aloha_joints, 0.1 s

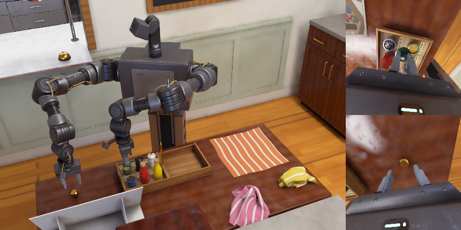R joints 104 30 -125 85 -63 14 -64, 584 -300 92, 0 0 -100, 49 -87 0, 54. L joints 104 -12 -107 88 -71 14 130, 454 -75 142, 0 0 -100, -87 -49 0, 16. Torso joints 765. Base. Camera 1634 423 1272, -80 -18 -57, -19 98 -4
[1.818, -0.206, -1.859, 1.538, -1.239, 0.248, 2.267, 0.15, 1.807, 0.519, -2.185, 1.488, -1.096, 0.242, -1.122, 0.49, 0.765, 0.000, 0.000, 0.000]

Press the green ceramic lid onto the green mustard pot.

[1.799, -0.245, -1.834, 1.579, -1.249, 0.217, 2.346, 0.09, 1.806, 0.519, -2.185, 1.488, -1.096, 0.242, -1.122, 0.49, 0.765, 0.000, 0.000, 0.000]
